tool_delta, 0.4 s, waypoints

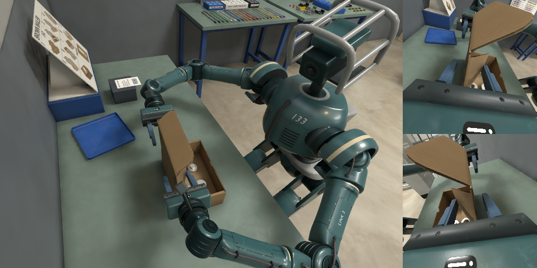R -76 551 510, 33 31 -89, -94 1 -35, 56. L -22 551 363, -33 31 89, 94 -1 35, 56. Base. Camera 717, 6 71 70, 100 -9 0

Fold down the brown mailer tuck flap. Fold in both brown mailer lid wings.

R492500477500500500500 L494500478500500500500 B500500500
